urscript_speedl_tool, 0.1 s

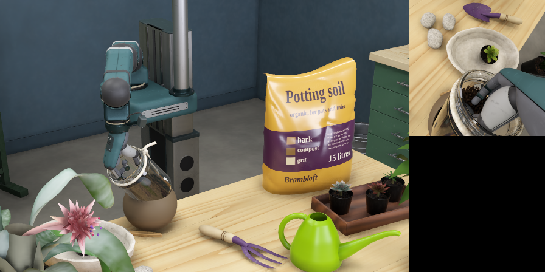R -188 747 1500, 52 80 30, -70 60 -39, 10, tips 16 29 124, 16 65 125, 7 44 73. Camera 1826, 0 39 92, 100 0 0

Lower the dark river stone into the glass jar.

speedl(in_tool([0.022, 0.008, -0.077, -0.07, 0.23, -0.01]), a=5)
rq_move(255)
set_thumb([-0.008, 0.012, -0.007])
set_index([-0.007, -0.014, -0.002])
set_middle([0.000, 0.000, -0.012])
